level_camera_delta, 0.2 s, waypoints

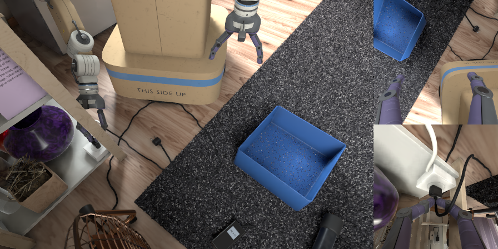R -321 657 414, 1 74 -68, 100 0 1, 1, tips 0 -9 145, 0 8 146. L 145 467 583, 0 100 0, -99 0 15, 126, tips 0 75 146, 0 -74 147. Camera 792, -1 82 58, 100 1 0

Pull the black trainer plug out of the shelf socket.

R500493499500500500499t500522488i500469481 L500500500500500500500
